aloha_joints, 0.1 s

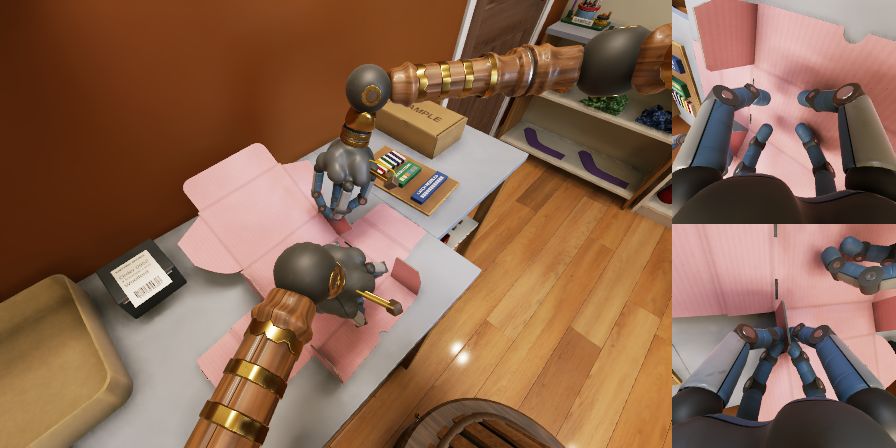R joints 43 65 -94 90 76 -73 1, 718 -121 79, 3 30 -95, 69 68 23, 5, tips 0 -12 178, 12 1 178, 1 13 178, -11 -1 178. L joints 48 54 -105 109 57 -60 35, 579 -26 34, 11 -48 -87, -84 42 -34, 60, tips 0 40 178, 39 0 179, 0 -40 179, -38 2 178. Torso joints 404. Base. Camera 379 229 623, 44 -46 -77, -73 -68 -1
[0.830, 0.944, -1.834, 1.905, 0.994, -1.054, 0.605, 0.31, 0.000, 0.040, 0.178, 0.039, 0.000, 0.179, 0.000, -0.040, 0.179, -0.038, 0.002, 0.178, 0.752, 1.138, -1.633, 1.571, 1.320, -1.268, 0.015, 0.02, 0.000, -0.012, 0.178, 0.012, 0.001, 0.178, 0.001, 0.013, 0.178, -0.011, -0.001, 0.178, 0.404, 0.000, 0.000, 0.000]

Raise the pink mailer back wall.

[0.837, 0.933, -1.847, 1.894, 0.974, -1.033, 0.593, 0.37, 0.000, 0.052, 0.182, 0.040, 0.000, 0.179, 0.000, -0.040, 0.179, -0.049, 0.000, 0.182, 0.817, 1.118, -1.667, 1.685, 1.231, -1.229, 0.067, 0.00, 0.000, -0.002, 0.172, -0.004, -0.002, 0.168, -0.002, -0.003, 0.168, 0.005, 0.002, 0.168, 0.403, 0.000, 0.000, 0.000]
